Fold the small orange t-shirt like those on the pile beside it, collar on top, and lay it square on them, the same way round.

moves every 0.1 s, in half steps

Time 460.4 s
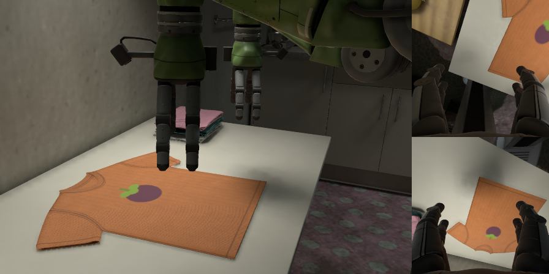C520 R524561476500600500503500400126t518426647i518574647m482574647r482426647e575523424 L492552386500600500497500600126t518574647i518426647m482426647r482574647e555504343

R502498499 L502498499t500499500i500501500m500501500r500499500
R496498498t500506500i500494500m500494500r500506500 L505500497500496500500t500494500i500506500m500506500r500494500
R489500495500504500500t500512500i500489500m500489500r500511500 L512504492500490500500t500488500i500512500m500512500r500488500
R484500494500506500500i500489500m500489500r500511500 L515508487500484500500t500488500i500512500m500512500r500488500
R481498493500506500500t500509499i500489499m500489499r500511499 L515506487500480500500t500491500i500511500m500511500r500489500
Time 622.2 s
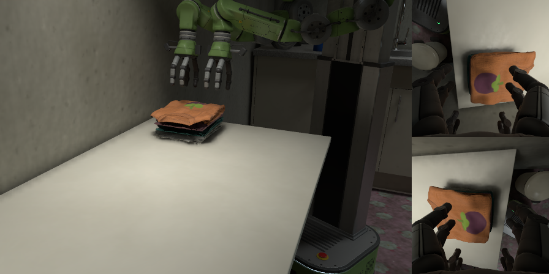C520 R481573601494598482534520592103t519440646i518559647m482560647r482441647e553530644 L511572589494598483466481408104t519560647i518440647m482440647r482560647e591524589

R501472504501500502500t500501500 L513472501t500499500i500501500r500499500
R501474504m500499500r500501500 L514474500
R501474504 L516476499t500499500m500501500
R501474504t500501500i500499499 L515476497t500499500r500499500
R499474506m500499500 L516476499
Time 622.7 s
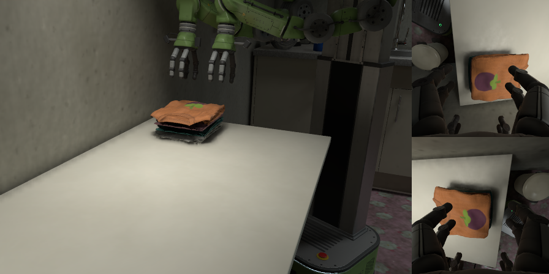C520 R480566602493598482534519592101t519442646i518558647m482559647r482441647e552527644 L514566589493598483466481408102t519559647i518441647m482441647r482559647e593522589

R500476507 L516474499
R500476507 L519476499
R502478506 L519478499
R500478507 L521480498500498500500
R500480507502500499500 L519480499
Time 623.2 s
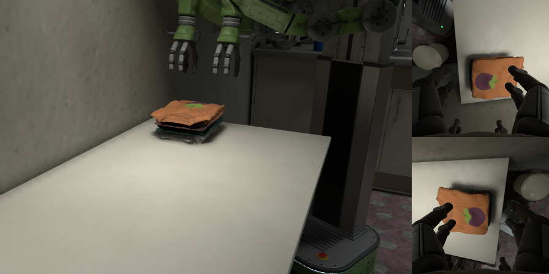C520 R480561604493598482534519592100t519442646i518558646m482558647r482441647e551524644 L518561589493598483466481408102t519558647i518441647m482441647r482559647e596521589

R500480507 L519480499
R499480506 L519480499
R500482507 L518482498
R500482507 L519484499
R500484507 L519486499
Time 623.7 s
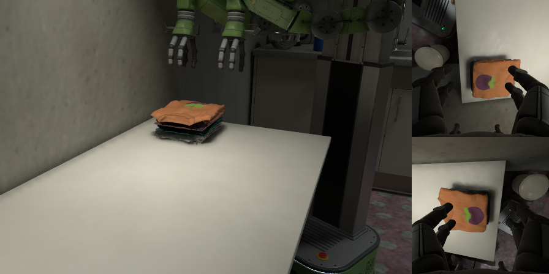C520 R479557606494598483534518592100t519442646i518558646m482558647r482441647e550521644 L522556588493598483466481408102t519558647i518441647m482441647r482559647e599519589

R501488504 L514488500
hold
R503498501
hold
hold
hold
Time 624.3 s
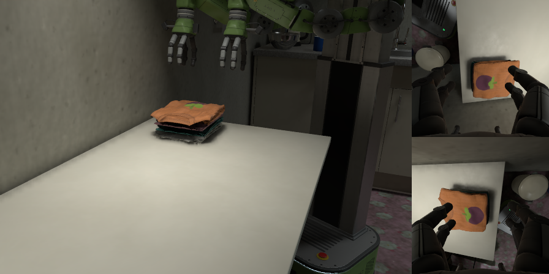C520 R479556606494598483534518592100t519442646i518558646m482558647r482441647e550521644 L523555588494598483466481408102t519558647i518441647m482441647r482559647e600519589

L504498499
hold
hold
hold
hold
hold
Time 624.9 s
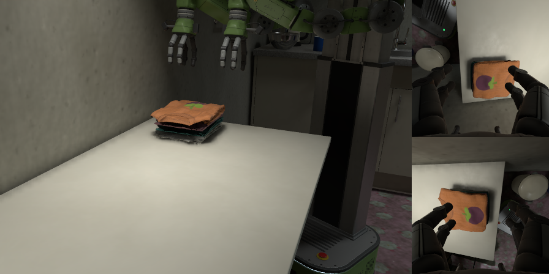C520 R479556606494598483534518592100t519442646i518558646m482558647r482441647e550521644 L523555588494598483466481408102t519558647i518441647m482441647r482559647e600519589

hold
hold
hold
hold
hold
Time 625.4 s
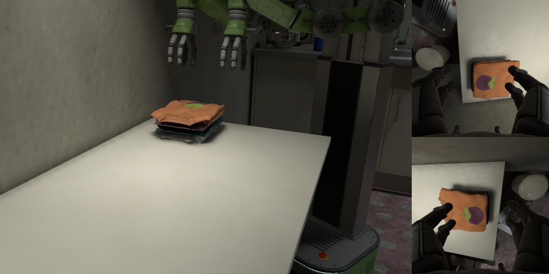C520 R479556606494598483534519592100t519442646i518558646m482558647r482441647e550521644 L523555588494598483466481408102t519558647i518441647m482441647r482559647e600519589

done
